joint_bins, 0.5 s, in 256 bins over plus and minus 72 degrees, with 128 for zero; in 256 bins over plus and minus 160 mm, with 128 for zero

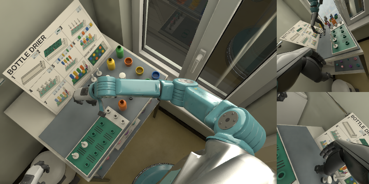R joints 40 26 -38 93 29 -69 18, 562 -161 79, 0 0 -100, 95 32 0, 36, tips 15 21 125, 21 72 126, 4 72 125. L joints 83 44 -102 87 101 -34 -32, 521 165 82, 0 0 -100, -44 90 0, 30, tips 15 -24 125, 21 -69 126, 4 -69 125. Torso joints 317. Base. Camera 216 -3 1035, 18 -31 -93, -85 -53 1

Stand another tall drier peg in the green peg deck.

140 136 135 97 154 142 95 97 128 128 128 128 128 128 128 128 128 128 128 128 128 128 128 128 80 128 128 128 128 128 128 128 128 128 128 128 128 128
